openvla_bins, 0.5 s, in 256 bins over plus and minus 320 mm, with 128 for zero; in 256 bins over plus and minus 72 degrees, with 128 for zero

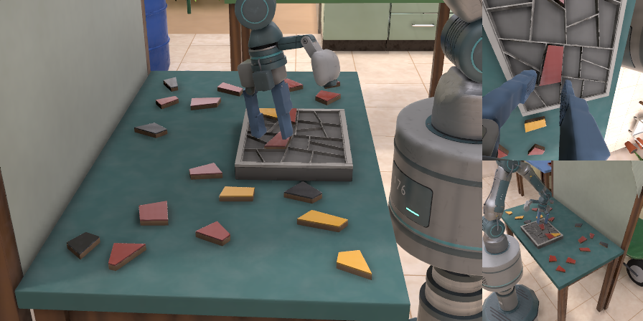R 84 -58 1294, 23 91 34, 86 -2 -51, 45. Base. Camera 604, -2 -89 -45

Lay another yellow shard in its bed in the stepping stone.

111 147 96 129 114 124 185 128 128 128
